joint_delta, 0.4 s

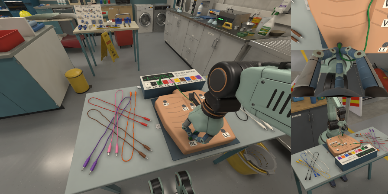R joints 8 -33 132 2 68 112, 214 -23 100, 0 1 -100, -50 -86 -1, 0, tips 0 -10 146, 8 6 146, -4 2 145. Torso joints 86. Base. Head -13 46. Camera 80 192 484, 68 -16 -72, -22 -97 0

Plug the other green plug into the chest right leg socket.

R500500499500502500520t500491501i508503501m488507502 B500500500 E500500
